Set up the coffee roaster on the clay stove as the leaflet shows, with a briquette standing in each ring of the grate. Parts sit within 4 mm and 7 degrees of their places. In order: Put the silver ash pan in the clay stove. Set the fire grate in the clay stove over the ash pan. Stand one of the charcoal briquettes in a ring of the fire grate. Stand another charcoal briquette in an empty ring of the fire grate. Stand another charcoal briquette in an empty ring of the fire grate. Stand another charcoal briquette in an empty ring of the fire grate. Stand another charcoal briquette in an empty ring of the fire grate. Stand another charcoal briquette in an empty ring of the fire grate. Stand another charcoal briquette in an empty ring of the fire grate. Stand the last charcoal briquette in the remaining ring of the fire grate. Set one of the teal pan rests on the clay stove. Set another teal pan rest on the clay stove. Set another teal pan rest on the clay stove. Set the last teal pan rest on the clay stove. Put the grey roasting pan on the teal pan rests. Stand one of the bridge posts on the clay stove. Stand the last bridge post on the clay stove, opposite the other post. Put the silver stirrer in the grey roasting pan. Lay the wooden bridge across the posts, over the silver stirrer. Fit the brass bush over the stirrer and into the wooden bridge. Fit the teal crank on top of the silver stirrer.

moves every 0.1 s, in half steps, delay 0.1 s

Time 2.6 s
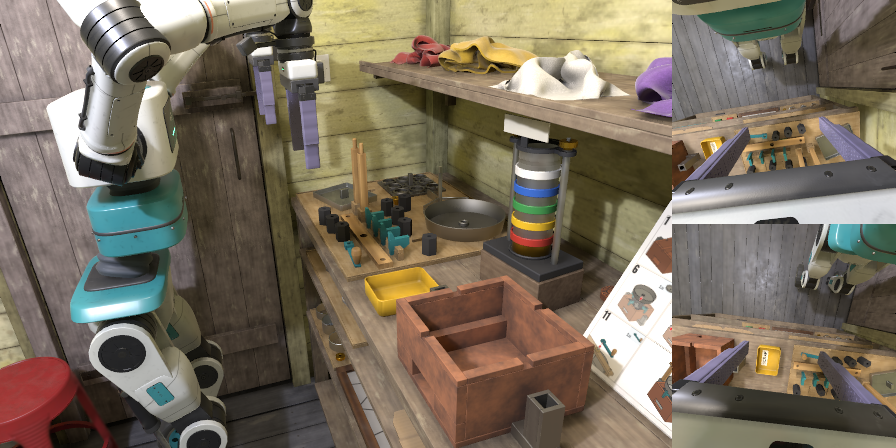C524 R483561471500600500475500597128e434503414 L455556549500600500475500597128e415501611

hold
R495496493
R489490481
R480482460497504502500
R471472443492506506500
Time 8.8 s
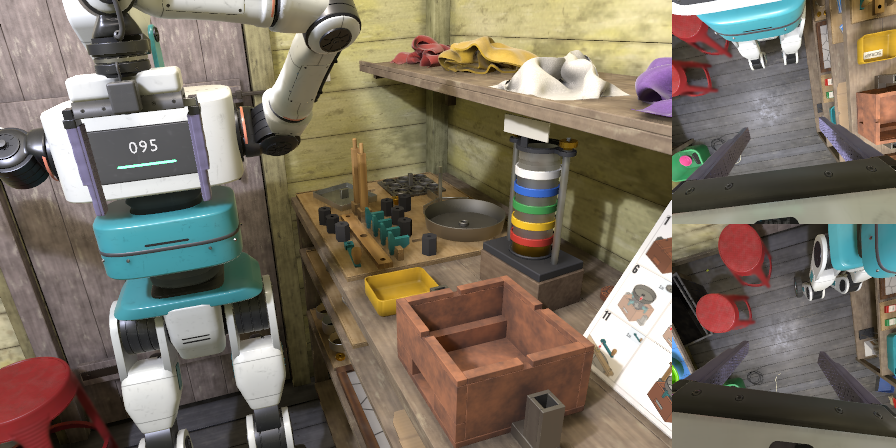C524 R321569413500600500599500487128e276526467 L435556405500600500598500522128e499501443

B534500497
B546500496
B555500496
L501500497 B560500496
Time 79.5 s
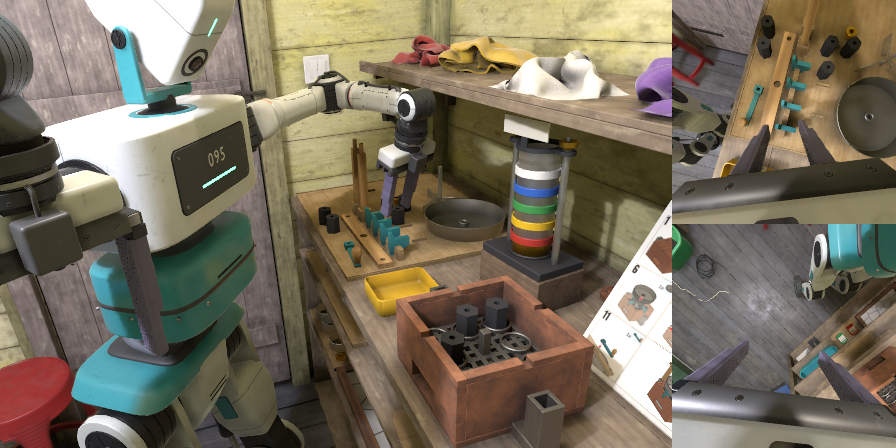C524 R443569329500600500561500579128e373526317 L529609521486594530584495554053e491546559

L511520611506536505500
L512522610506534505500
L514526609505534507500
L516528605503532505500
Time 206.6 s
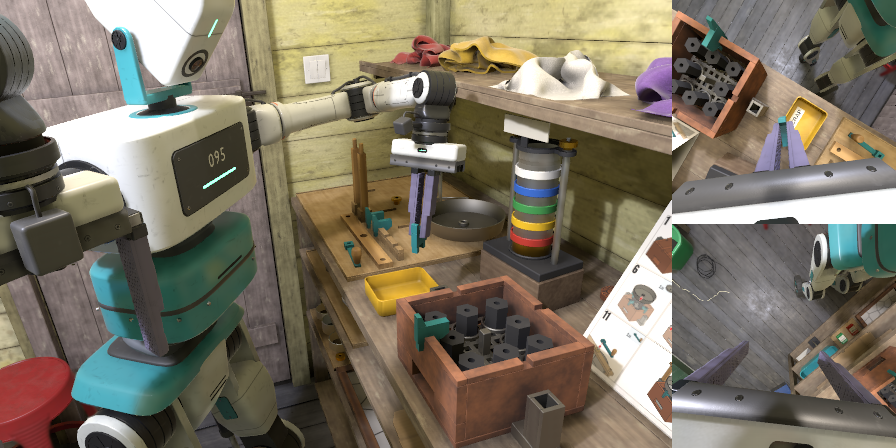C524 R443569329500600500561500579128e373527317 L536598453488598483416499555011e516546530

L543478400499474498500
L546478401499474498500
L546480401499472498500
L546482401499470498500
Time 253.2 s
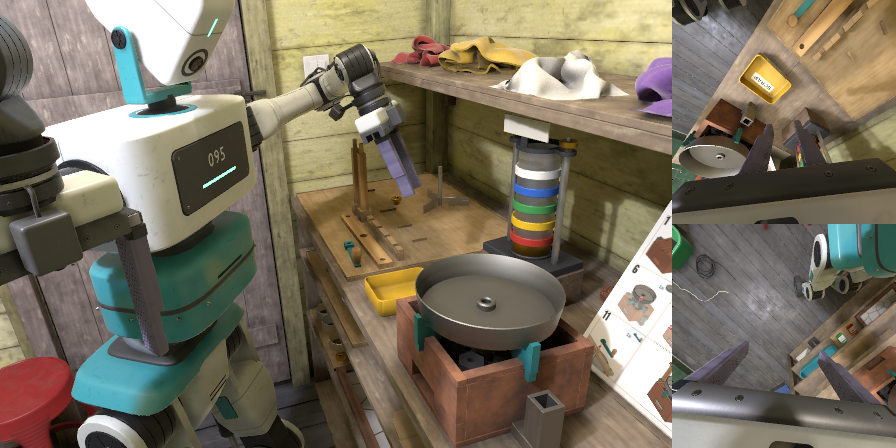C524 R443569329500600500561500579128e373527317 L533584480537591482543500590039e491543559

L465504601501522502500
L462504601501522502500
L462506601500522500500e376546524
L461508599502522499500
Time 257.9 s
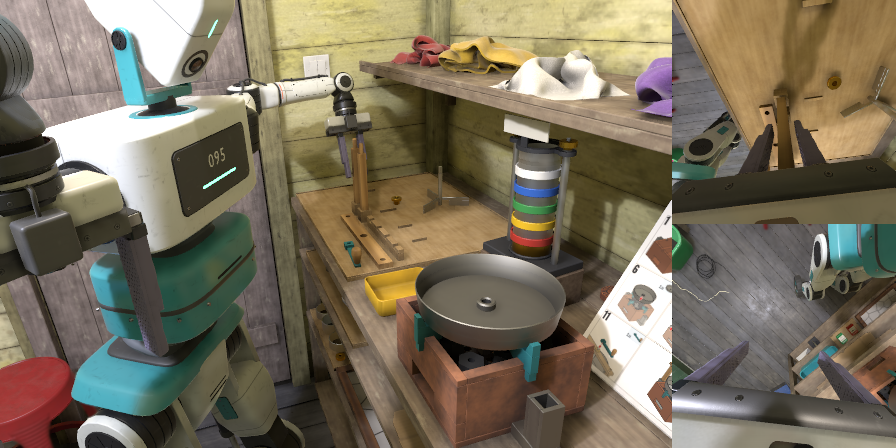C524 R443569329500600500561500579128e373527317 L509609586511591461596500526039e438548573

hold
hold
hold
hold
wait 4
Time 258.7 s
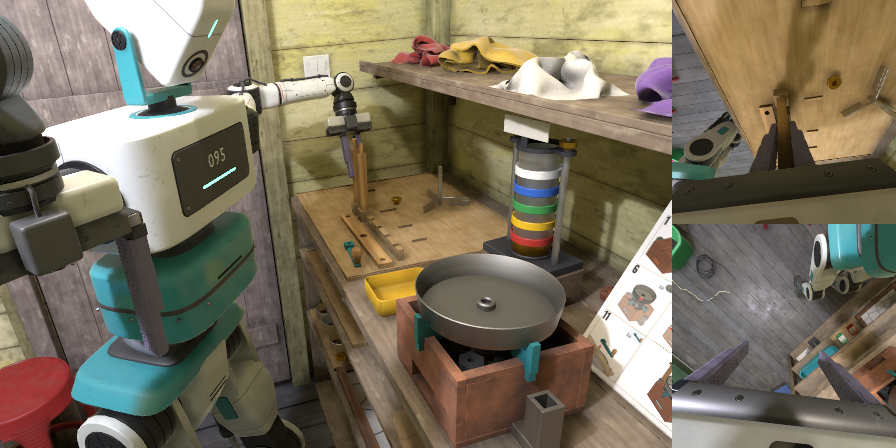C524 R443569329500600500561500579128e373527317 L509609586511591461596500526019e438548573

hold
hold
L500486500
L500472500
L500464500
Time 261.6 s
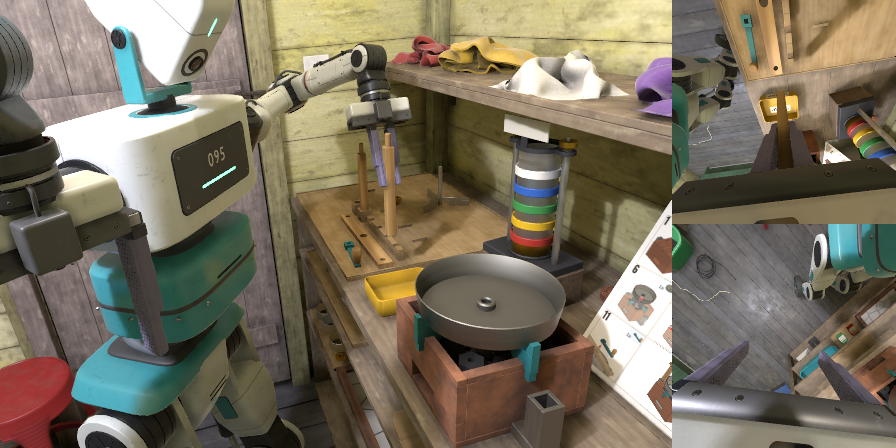C524 R443569329500600500561500579128e373527317 L525585489511592461597500526019e468545570

L537502395e629562427
Re498496504 L534500394e611542417
L532500394
L532500394
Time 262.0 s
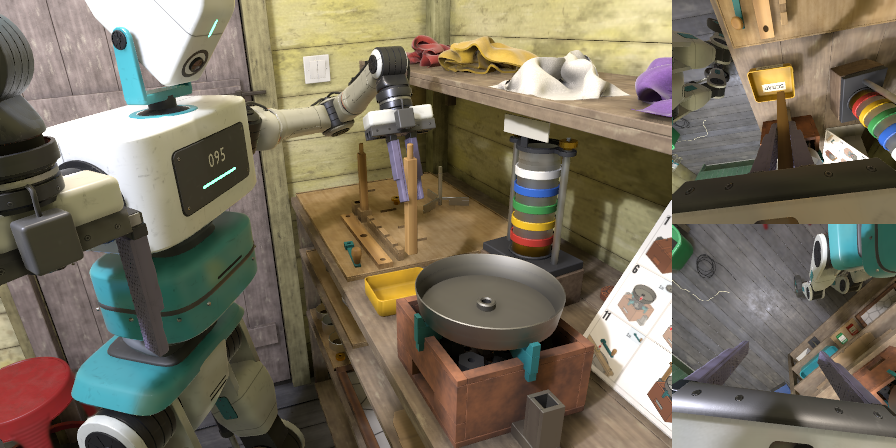C524 R443569329500600500561500579128e373527317 L534585463510592461597500526019e501560550

L531502396500498500500
L526502407
L520502423
L514502447
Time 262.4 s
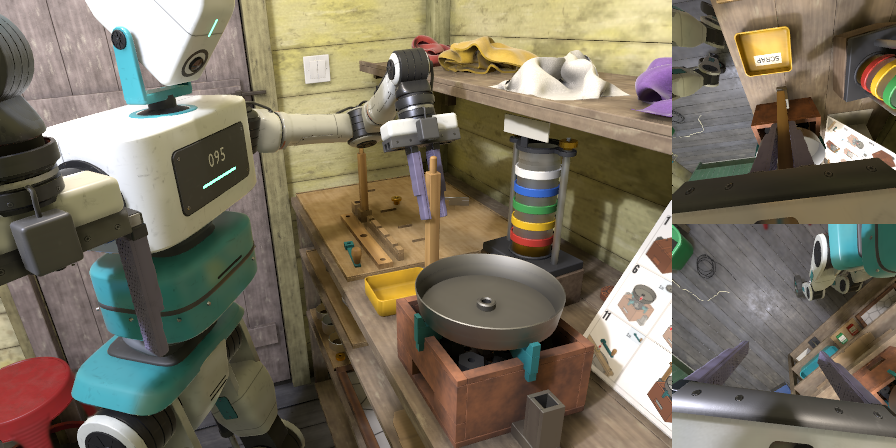C524 R443569329500600500561500579128e373527317 L540586443510592462596500527019e515562531

L510502464497500499500
L505502479
L503504491
hold
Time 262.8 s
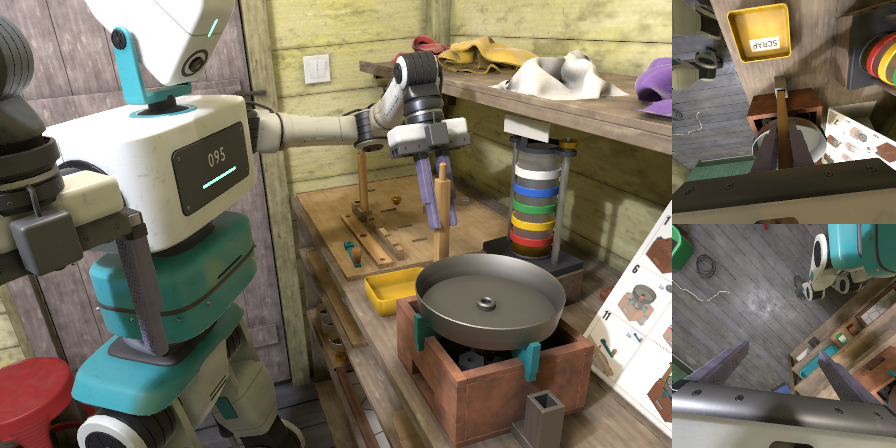C524 R443569329500600500561500579128e373527317 L541587438511591461596500527019e517563527

hold
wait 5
L500502500
L501504497
L501506497
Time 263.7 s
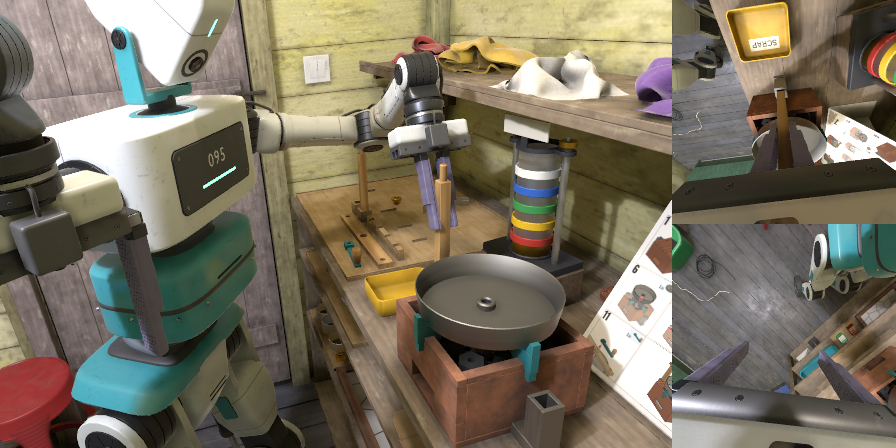C524 R443569329500600500561500579128e373527317 L541587438511591461596500527019e517563527

L501508497
L500508500
L500508500
L500508500
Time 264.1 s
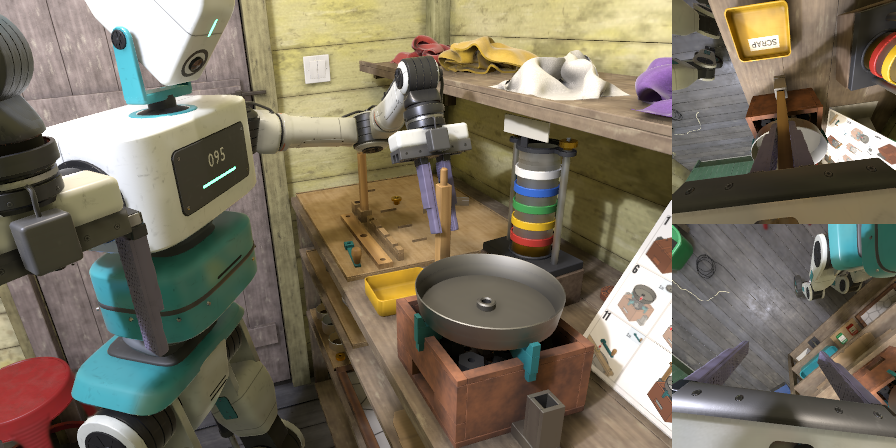C524 R443569329500600500561500579128e373527317 L541588437511591461596500527019e517564527

L500508500
L500508500
L500508500
hold
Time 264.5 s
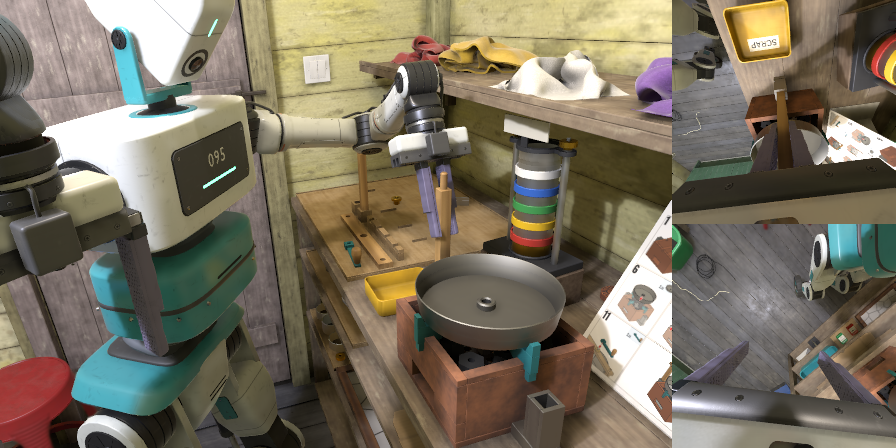C524 R443569329500600500561500579128e373527317 L541591437511591461596500527019e516565528

hold
L500500500
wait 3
L500512500
L500524500
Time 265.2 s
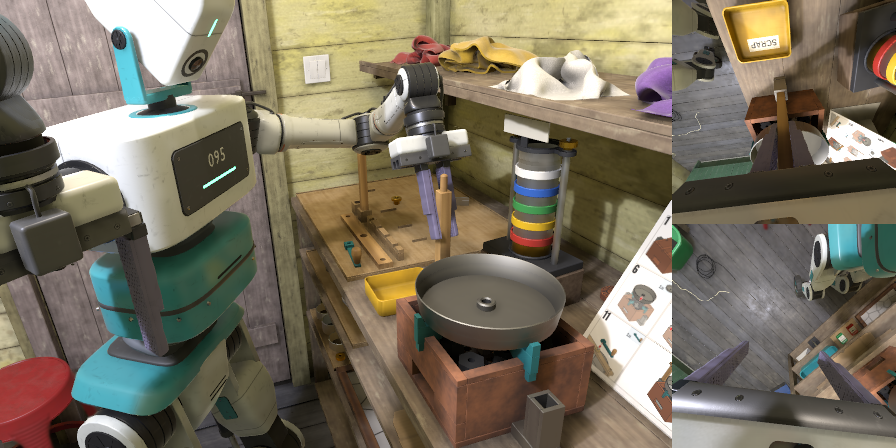C524 R443569329500600500561500579128e373527317 L541591437511591461596500527019e516565528

L500532500
L500534500
L500534500501502502500
L500534500
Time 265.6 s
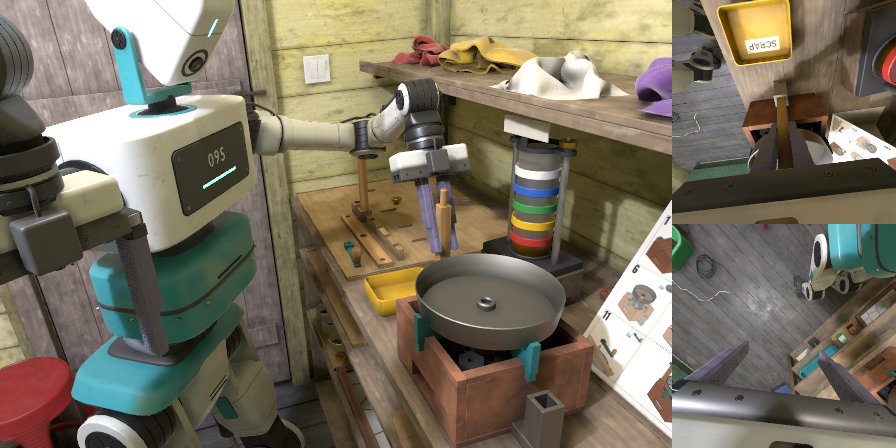C524 R443569329500600500561500579128e373527317 L541598437510591461596500526019e515568529

L500530500
L498526501
L498520501
L498516501
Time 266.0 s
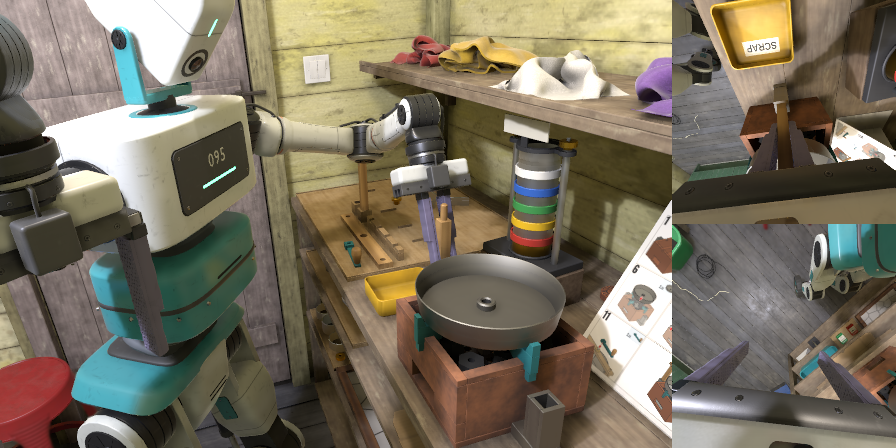C524 R443569329500600500561500579128e373527317 L541604437510592461597501526019e514571530

L500512500
L500508500
hold
hold
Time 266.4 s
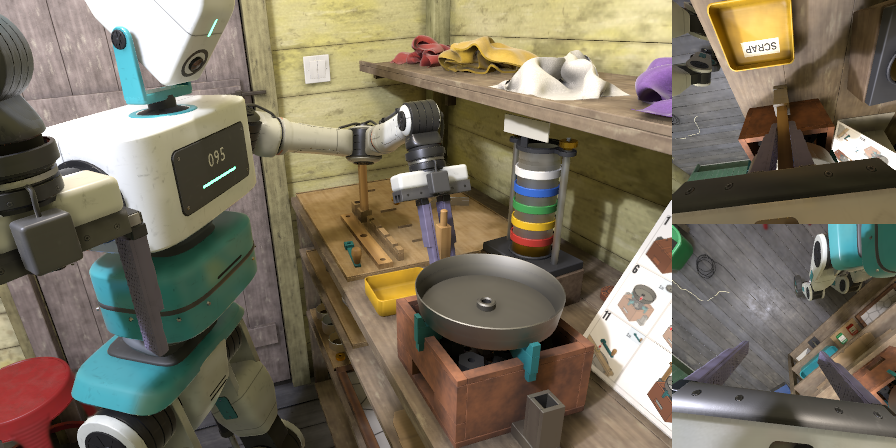C524 R443569329500600500561500579128e373527317 L541607437510592461597501526019e513572530

L500502500500500500510
L500502500500500500506
hold
hold
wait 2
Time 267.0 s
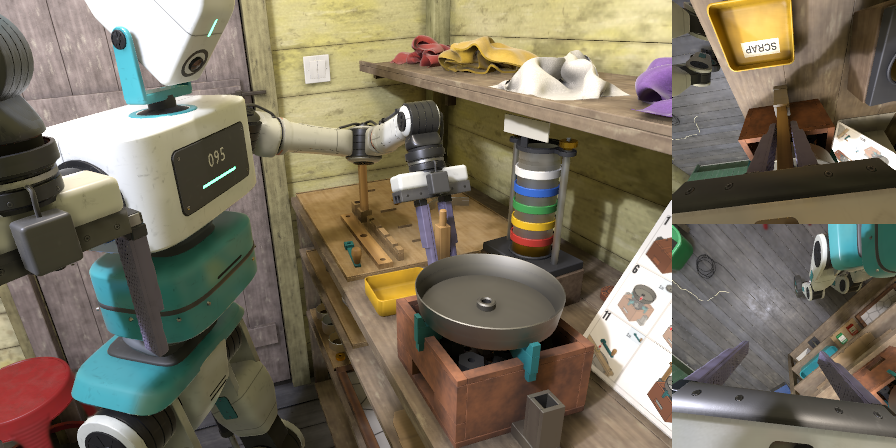C524 R443569329500600500561500579128e373527317 L541607438510592461597501526025e513572531

L497496507
L493492522
L490488538
L486486551
L485484556500500500514
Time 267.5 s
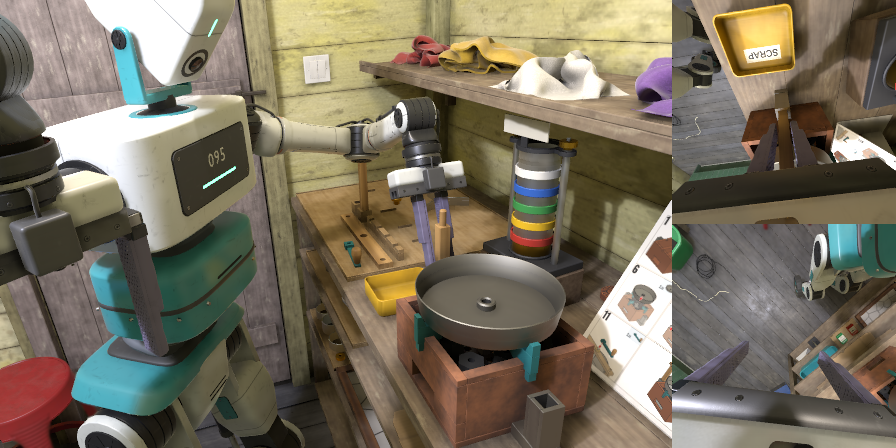C524 R443569329500600500561500579128e373527317 L540605443510591461597500526025e509570537

L485486559
L480488570e455470565
L473490588e430462586
L469492601497500499500
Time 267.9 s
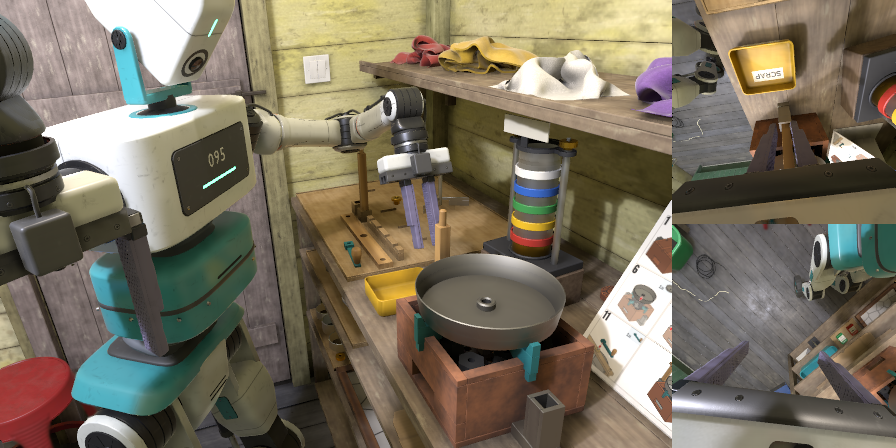C524 R443569329500600500561500579128e373527317 L536602455510591461597500526025e503567547

L466494603497500499500
L464496604497500499500
L463496605497500499500
L463496605496500498500
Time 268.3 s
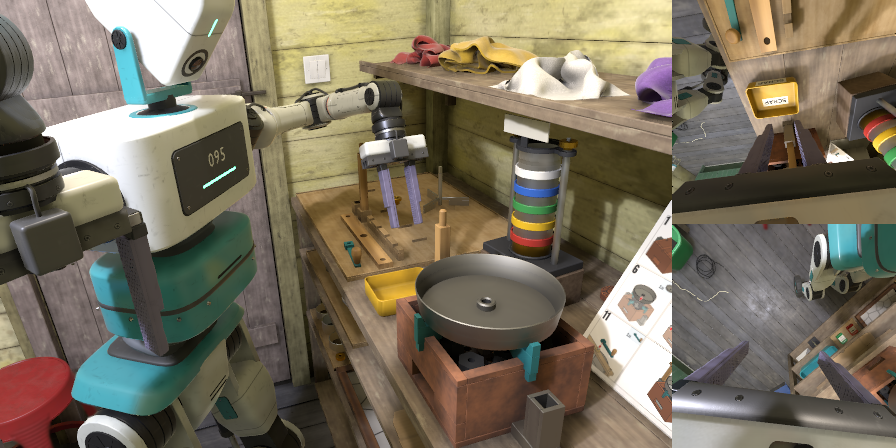C524 R443569329500600500561500579128e373527317 L528601480511590458597500526039e472548569

L463498605496500498500
L464500607496500498500e374432504
L461500606496500498500
L460500605494500499500
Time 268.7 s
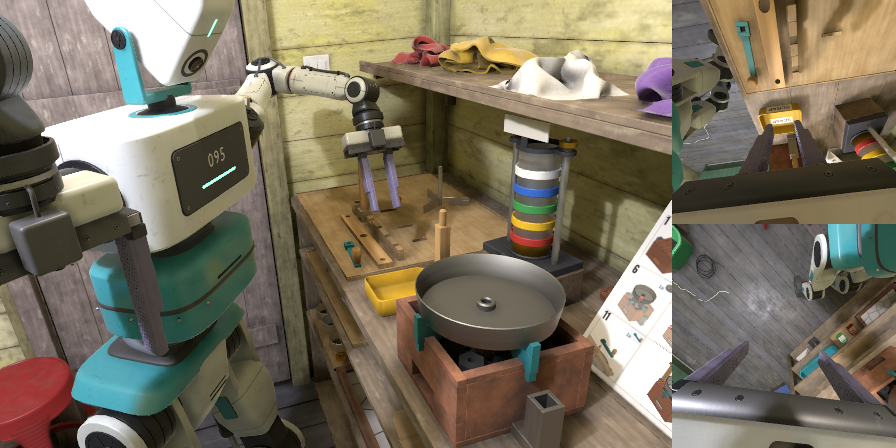C524 R443569329500600500561500579128e373527317 L520601503513588455596499526039e443531571

L459500603
L457502604497502499500
L457504604494502499500
L456504603494500499500
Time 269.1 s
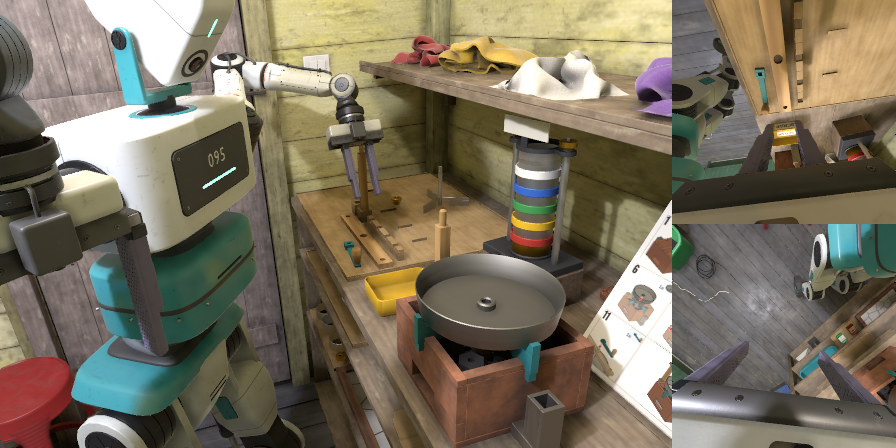C524 R443569329500600500561500579128e373527317 L512601523514587452596499527039e429529569

L458504601496500498500
L458506601496502498500
L458506601494502499500
L462508604496500501500
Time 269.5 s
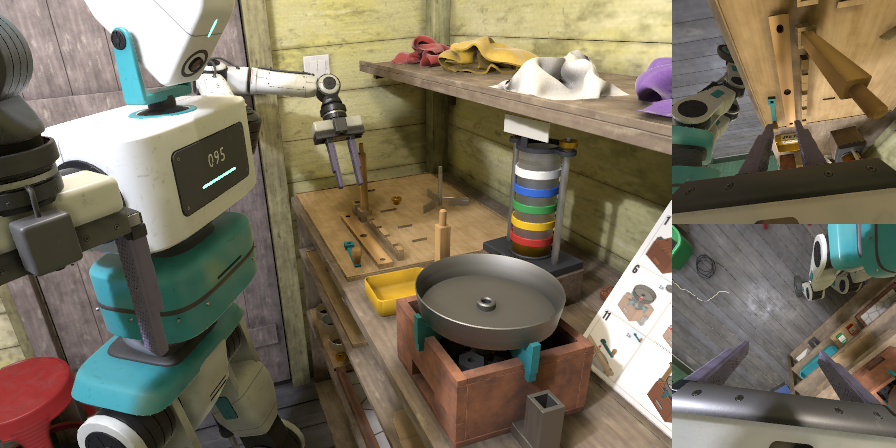C524 R443569329500600500561500579128e373527317 L501602548516583447596498526039e418533566

L467510605496500501500
L481510600
L502510595498502501500
L528510580
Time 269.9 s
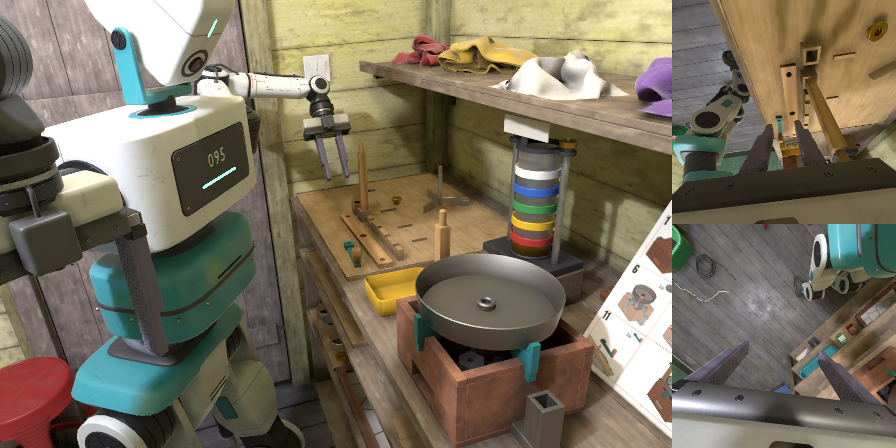C524 R443569329500600500561500579128e373527317 L496603568517581444596499527039e421536568

L555510559501500502500
L562508538
L553506522
L537504511501500502500
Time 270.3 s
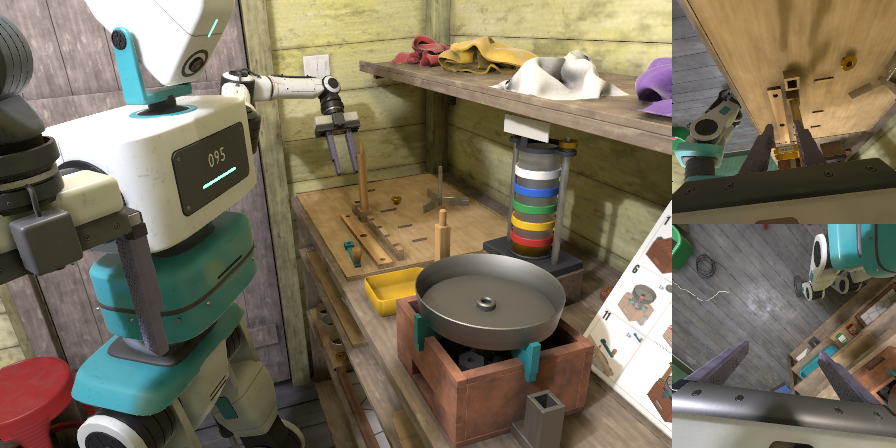C524 R443569329500600500561500579128e373527317 L504605582516581443597500526039e436541572

L523502506
L512500504
hold
hold
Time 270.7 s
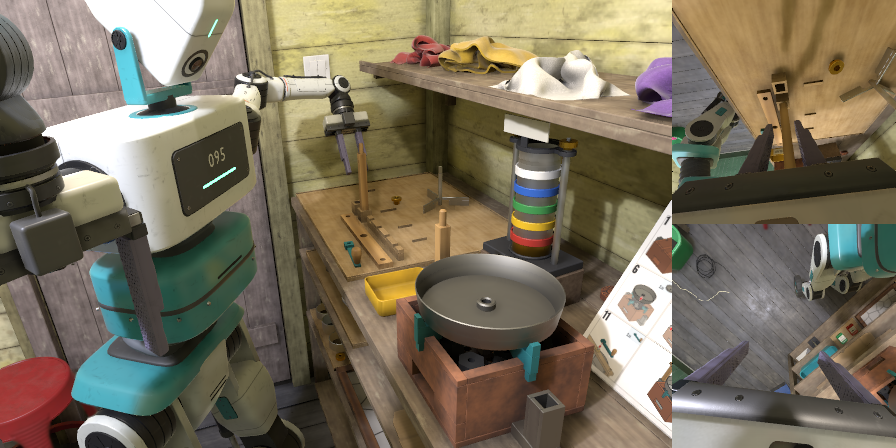C524 R443569329500600500561500579128e373527317 L510605584515581443597500526039e443542573

hold
hold
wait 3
L504504488
L508508473
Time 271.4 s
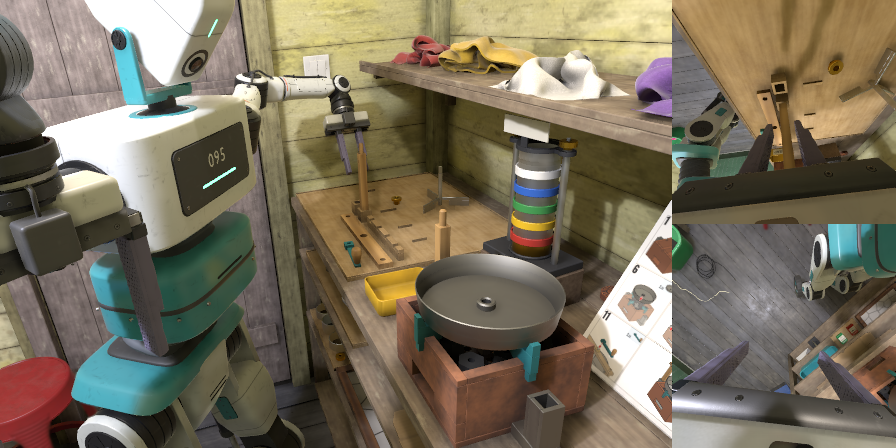C524 R443569329500600500561500579128e373527317 L510606583515581443597500526039e443542573

L510510464
L510508464
L511508466
L510508469e491490497
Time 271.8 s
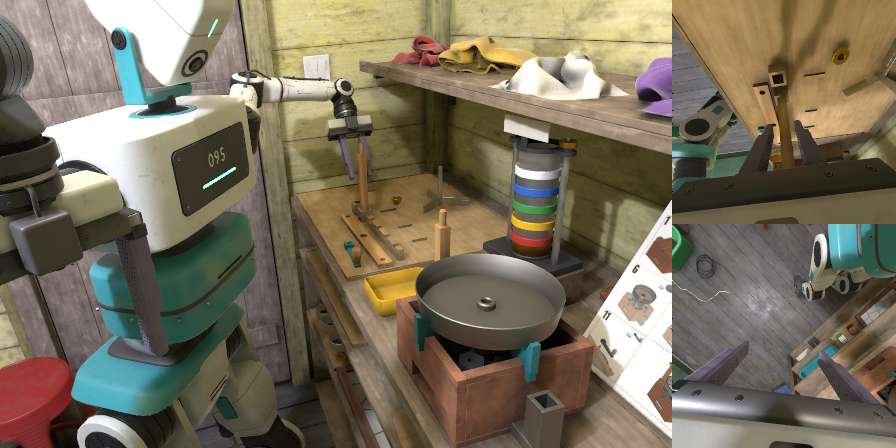C524 R443569329500600500561500579128e373527317 L512607576515581443597500526039e440542573

L506506477
L503502486
L503500493
L502500496
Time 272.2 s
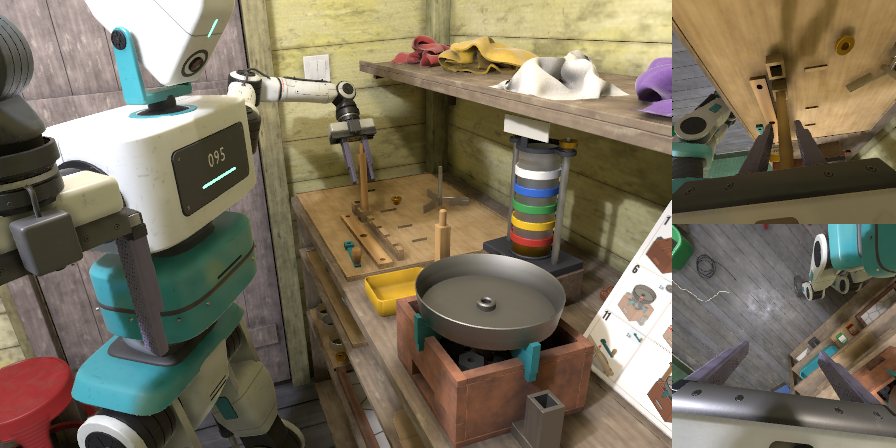C524 R443569329500600500561500579128e373527317 L513608571515581443597500526039e439540573

hold
hold
L500500500500498500470
hold
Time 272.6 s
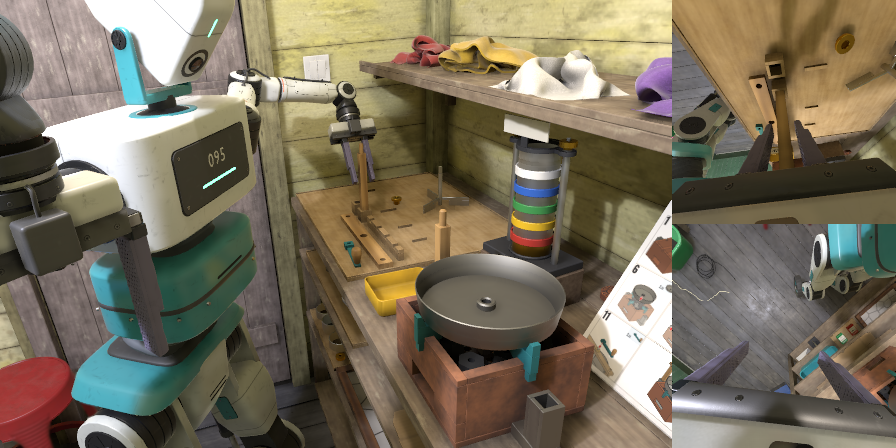C524 R443569329500600500561500579128e373527317 L513608571515581443596500526039e439540573

L500500500500500500500
hold
hold
hold
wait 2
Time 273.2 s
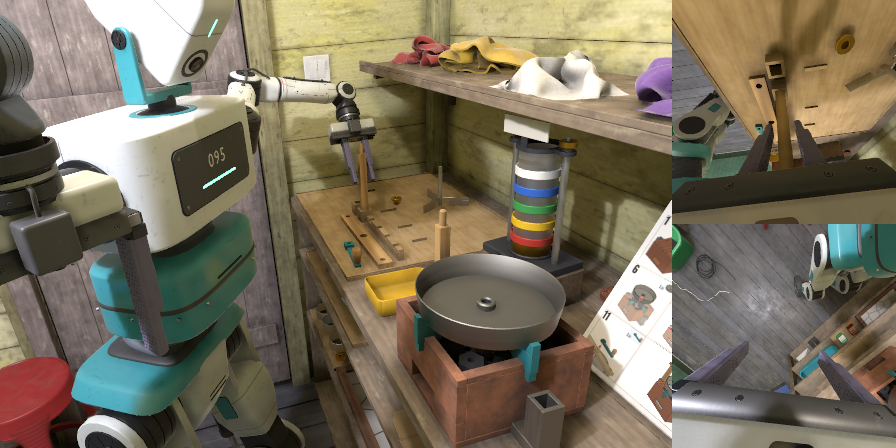C524 R443569329500600500561500579128e373527317 L513608571516581443596500527027e439540572

hold
hold
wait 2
L500486500
L500472500
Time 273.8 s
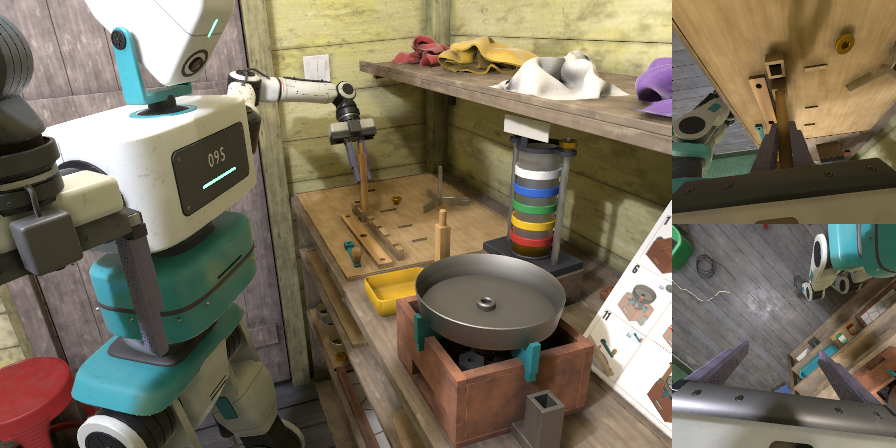C524 R443569329500600500561500579128e373527317 L514607571516581443596500527019e439540572

L497464499
L499460498
L501462494
L504466485
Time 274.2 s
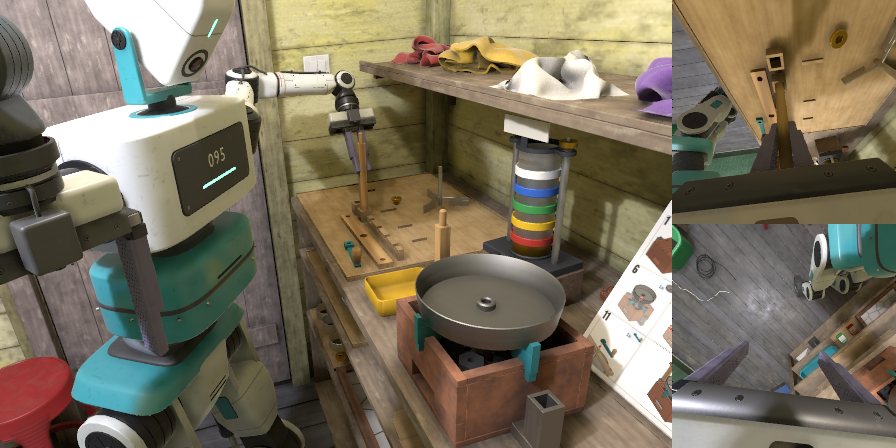C524 R443569329500600500561500579128e373527317 L513600571516581444596500527019e438539572

L507470461
L512472439
L516470417
L516468402
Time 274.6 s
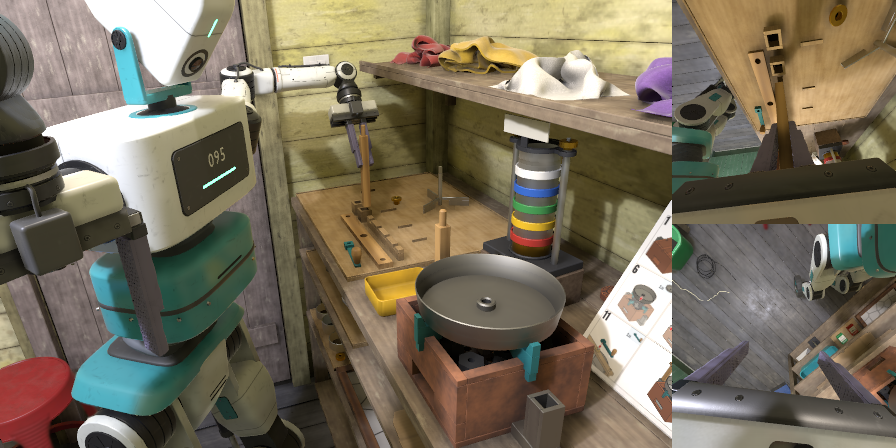C524 R443569329500600500561500579128e373527317 L515594561515581444596500527019e435537572

L516468395
L514468393497500499500
L513468394
L513470394
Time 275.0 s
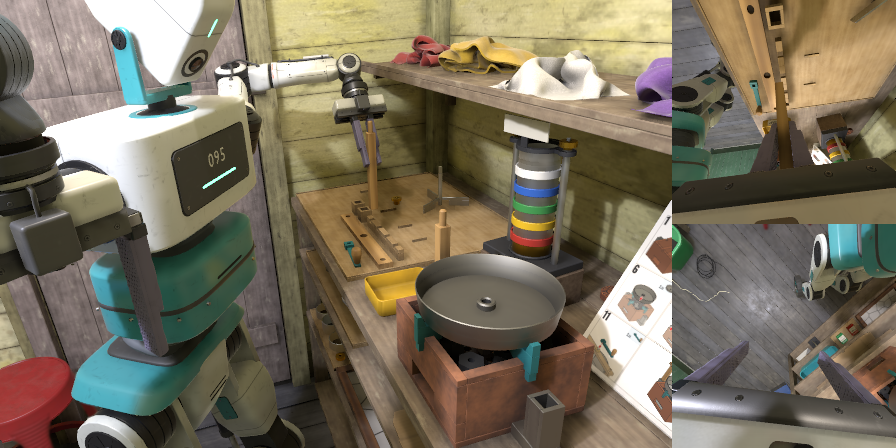C524 R443569329500600500561500579128e373527317 L519586535516581444596500527019e433535571

L512470393e517488500
L512470393e526490502
L512470393497500499500e537500504
L512470393
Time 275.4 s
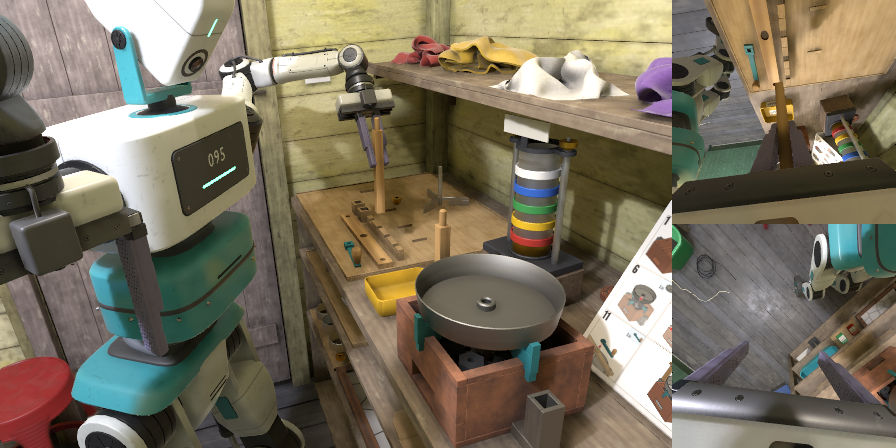C524 R443569329500600500561500579128e373527317 L521580515516581444596500527019e437533571

L512472393
L512472393
L512472393
L510472394
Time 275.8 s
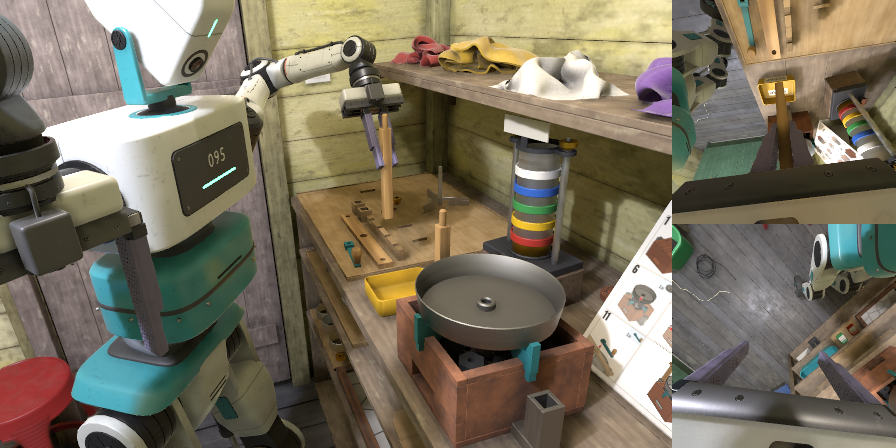C524 R443569329500600500561500579128e373527317 L524574488516581444596500527019e456538572

L511476398
L511476403e653594451
L513476402e649580427
L511474396e640548404
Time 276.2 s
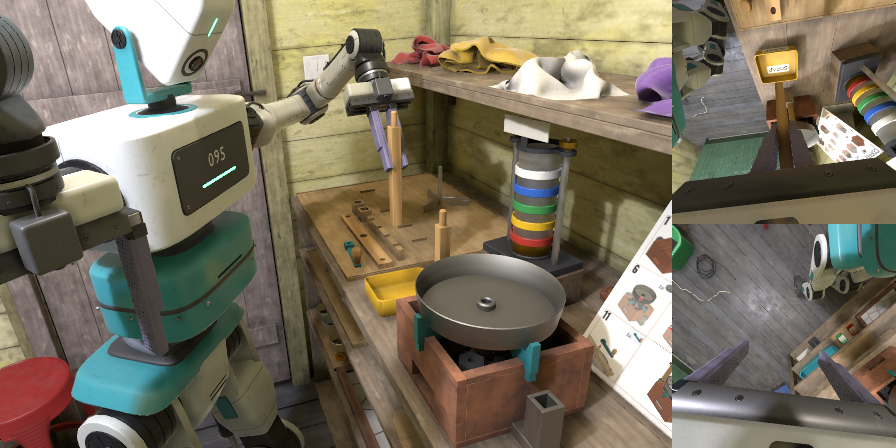C524 R443569329500600500561500579128e373527317 L526568467516581443596500527019e488555562

L511476391e622526398
L511476388e602504394
L511478388
L511480391
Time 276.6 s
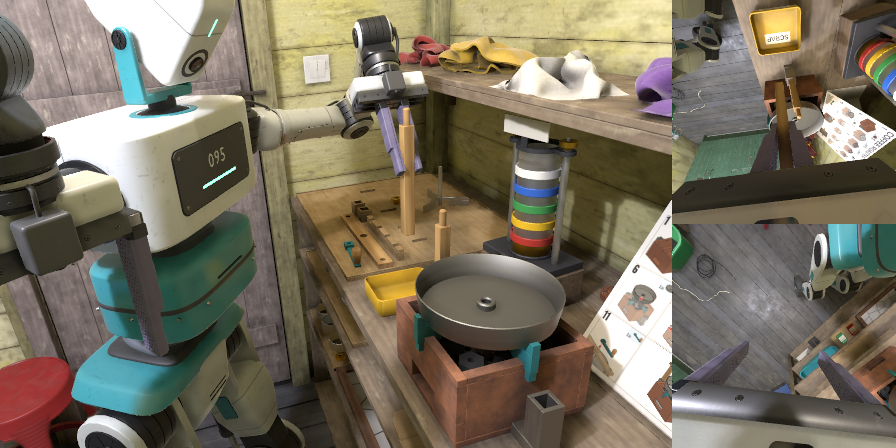C524 R443569329500600500561500579128e373527317 L529563443516581444596500527019e512557538

L513480392
L515482391
L515484391
L518486391
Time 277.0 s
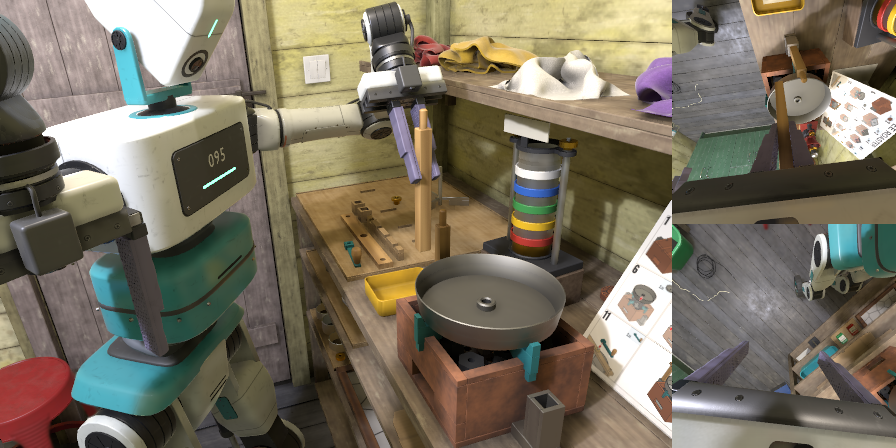C524 R443569329500600500561500579128e373527317 L532560422516581444596500527019e520554521

L519488393
L520492392499500498500
L525496391
L528500392
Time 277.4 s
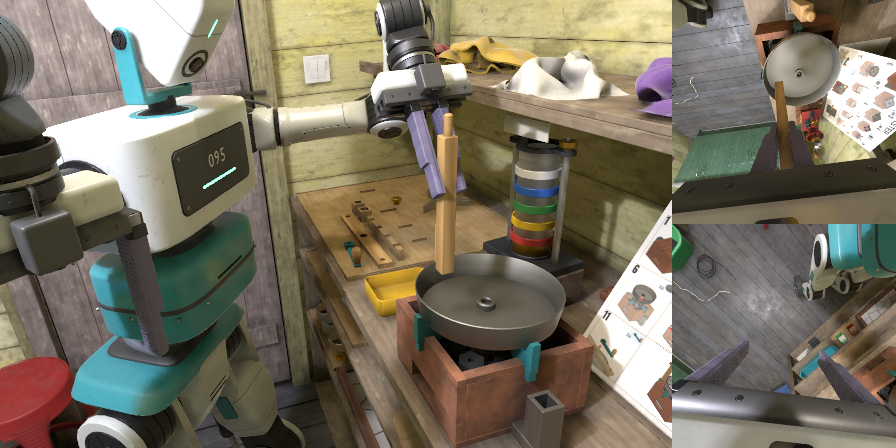C524 R443569329500600500561500579128e373527317 L536558399516581444596500527019e524549499

L533506395
L538514396
L544528405
L552542416497500499500
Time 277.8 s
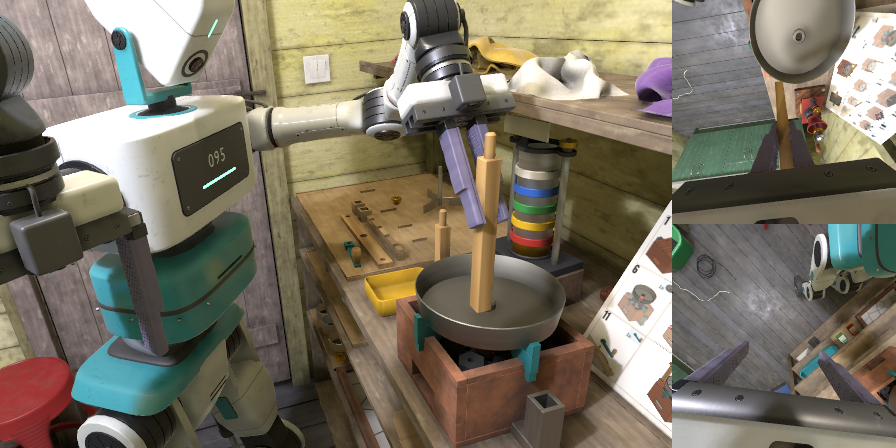C524 R443569329500600500561500579128e373527317 L543560376516582444596500527019e522545479

L559558441
L561572466
L556578491
L546576507
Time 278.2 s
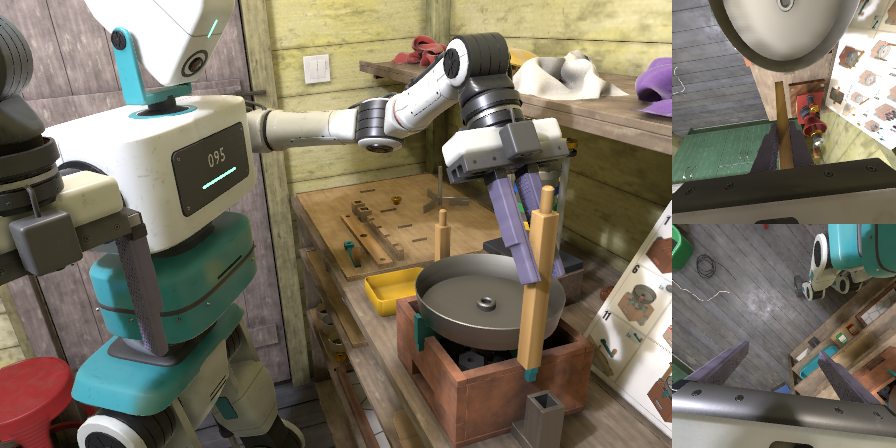C524 R443569329500600500561500579128e373527317 L556575365516581444596500527019e518549466

L532562515
L518542512500502500500
L509526506
L504514502
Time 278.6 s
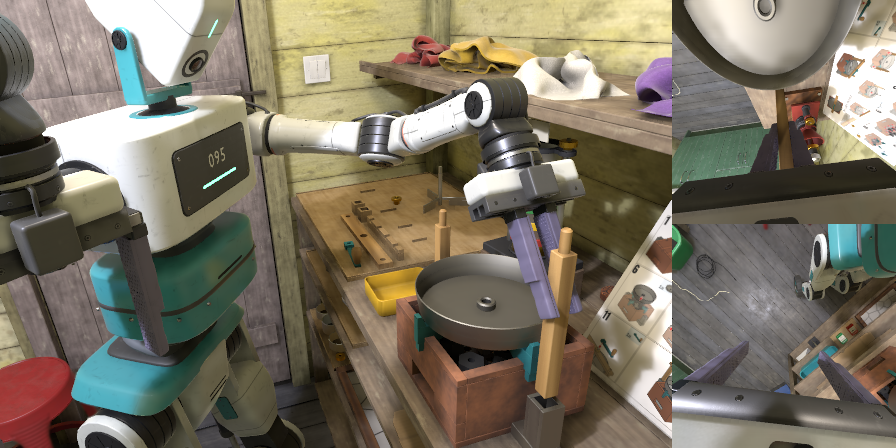C524 R443569329500600500561500579128e373527317 L560585367515581443597500526019e519555469

L501508502
hold
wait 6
L500502500
L498504501
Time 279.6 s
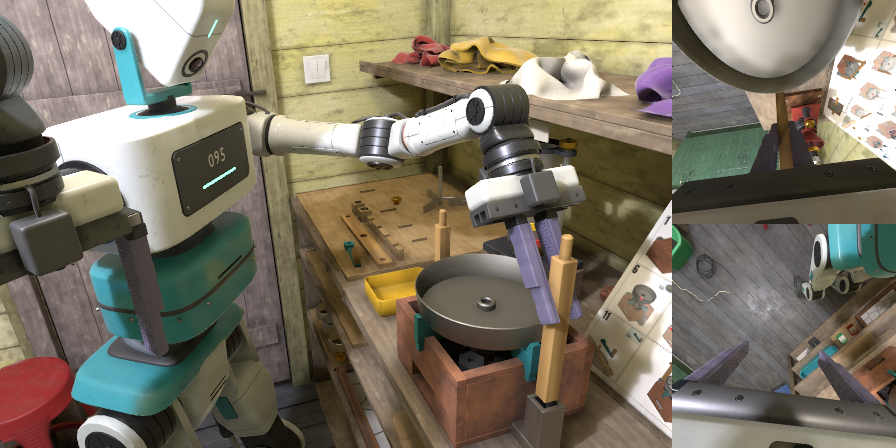C524 R443569329500600500561500579128e373527317 L561586367515581444597500526019e519556469

L498506501498500501500
L501506502
L501506502
L500506500
